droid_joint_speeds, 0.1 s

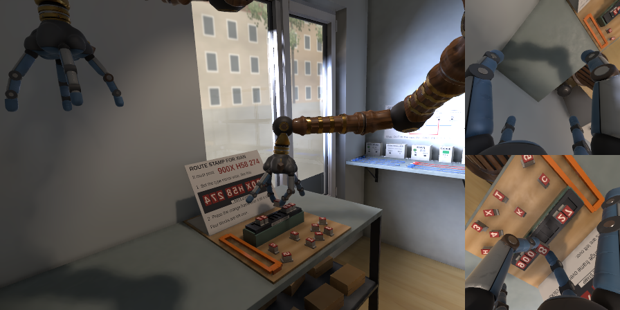R joints 60 66 -95 104 71 -84 49, 647 -263 131, 1 16 -99, 100 -8 -1, 24, tips 0 -22 179, 142 0 161, -1 22 179, -140 0 162. L joints -31 108 84 79 -106 -98 40, 763 340 534, 0 0 -100, 0 -100 0, 195, tips 0 110 179, 110 0 179, 0 -110 179, -110 0 179. Torso joints 452. Base. Camera 43 412 483, 78 -60 -18, -62 -78 -8

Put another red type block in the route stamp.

[-0.29, -0.09, 0.05, 0.08, -0.23, -0.06, 1.01, 0.89, 0.000, 0.000, 0.000, 0.000, 0.000, 0.000, 0.000, 0.000, 0.000, 0.000, 0.000, 0.000, 0.00, 0.02, -0.01, -0.02, -0.01, -0.02, 0.01, 0.00, 0.000, 0.000, 0.000, 0.000, 0.000, 0.000, 0.000, 0.000, 0.000, 0.000, 0.000, 0.000, -0.017, 0.000, 0.000, 0.00]
